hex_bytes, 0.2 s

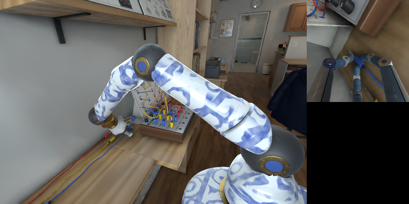R -156 443 675, 28 71 65, -28 71 -65, 24, tips 0 -21 147, 19 6 145, -18 7 145. Base. Camera 459, -2 39 92, 100 4 0

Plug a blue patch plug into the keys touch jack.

800800800800800800EC780082D8007C07D27FF8497D37FF800800800
